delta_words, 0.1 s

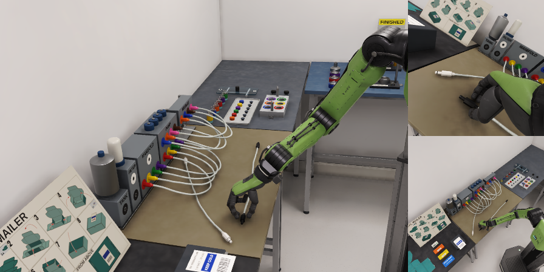R 76 845 1166, -5 99 -12, -99 -3 14, 22, tips 15 29 124, 23 66 126, 6 65 125, -10 41 66. Base. Camera 1720, -3 43 90, 100 6 0

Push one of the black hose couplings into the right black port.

R down 2 away 1 tipaway 0 close 1t500501501i500498500m500499501r500500500 B500500500
